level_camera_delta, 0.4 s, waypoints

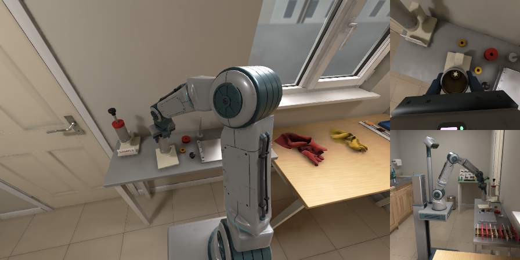R -168 504 504, -19 94 28, 82 0 57, 55. Base. Camera 684, 0 67 75, 100 0 0

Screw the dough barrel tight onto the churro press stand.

R500503500500500500518 B500500500
